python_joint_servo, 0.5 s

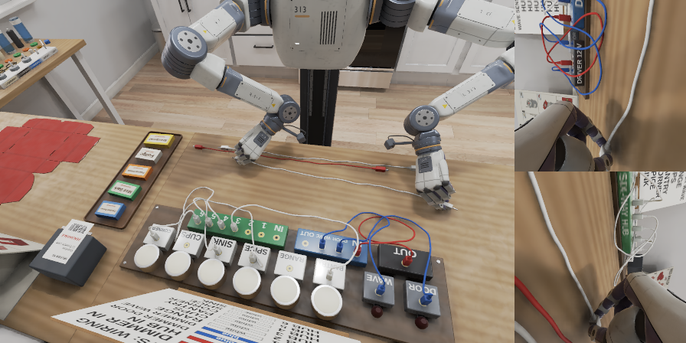R joints 95 15 -133 119 54 -106 104, 425 -199 818, -10 -71 -70, 99 -13 -1, 0, tips 14 36 124, 16 58 126, 7 44 63, -10 41 57, -22 41 52. L joints 67 71 -102 123 4 -70 45, 502 387 820, 26 67 -70, -93 36 0, 2, tips 15 -35 124, 16 -59 125, 7 -45 62, -10 -43 56, -22 -41 51. Torso joints 653. Base. Camera 1011 91 1485, -61 -25 -75, -25 96 -12
right.servo_j([1.652, 0.263, -2.313, 2.085, 0.946, -1.847, 1.811])
right.gripper.move(0.000)
right.move_thumb(0.014, 0.036, 0.124)
right.move_index(0.016, 0.058, 0.126)
right.move_middle(0.007, 0.044, 0.063)
right.move_ring(-0.010, 0.041, 0.057)
right.move_little(-0.022, 0.041, 0.052)
left.servo_j([1.176, 1.243, -1.773, 2.144, 0.065, -1.215, 0.789])
left.gripper.move(0.002)
left.move_thumb(0.015, -0.035, 0.124)
left.move_index(0.016, -0.059, 0.125)
left.move_middle(0.007, -0.045, 0.062)
left.move_ring(-0.010, -0.043, 0.056)
left.move_little(-0.022, -0.041, 0.051)
torso.move(0.653)
base.move(0.000, 0.000, 0.000)

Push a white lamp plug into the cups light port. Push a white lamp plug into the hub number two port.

right.servo_j([1.833, 0.374, -2.144, 2.237, 1.060, -1.817, 1.773])
right.move_thumb(0.015, 0.044, 0.122)
right.move_index(0.017, 0.049, 0.123)
right.move_middle(0.007, 0.045, 0.062)
right.move_ring(-0.010, 0.042, 0.056)
right.move_little(-0.021, 0.042, 0.051)
left.servo_j([1.391, 1.323, -1.585, 2.265, 0.584, -1.214, 0.686])
left.gripper.move(0.000)
left.move_thumb(0.016, -0.042, 0.122)
left.move_index(0.017, -0.051, 0.123)
left.move_middle(0.007, -0.045, 0.063)
left.move_little(-0.021, -0.041, 0.052)
